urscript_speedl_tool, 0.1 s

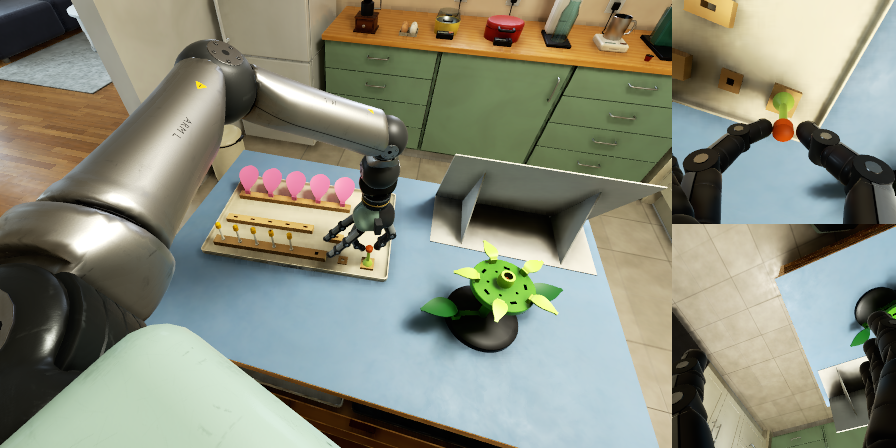R 539 236 53, 0 100 0, -83 0 55, 126, tips 0 -75 145, 23 74 147, 0 74 147, -23 74 147. L 81 633 501, -1 100 -1, 99 1 10, 19, tips 0 19 145, 23 -103 129, 0 -17 147, -23 -98 133. Base. Head 34 48. Camera 717, 0 74 67, 100 0 0

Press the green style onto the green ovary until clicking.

speedl(in_tool([0.000, 0.000, 0.000, 0.00, 0.00, 0.00]), a=5) # right
rq_move(0) # right
set_thumb([0.000, 0.000, 0.000]) # right
set_index([0.000, 0.000, 0.000]) # right
set_middle([0.000, 0.000, 0.000]) # right
set_ring([0.000, 0.000, 0.000]) # right
speedl(in_tool([0.000, 0.000, 0.000, 0.00, 0.00, 0.00]), a=5) # left
rq_move(255) # left
set_thumb([0.000, -0.012, 0.000]) # left
set_index([0.000, 0.000, 0.000]) # left
set_middle([0.000, 0.011, 0.000]) # left
set_ring([0.000, 0.000, 0.000]) # left
set_base([0.000, 0.000, 0.00])
set_head([0.00, 0.00])
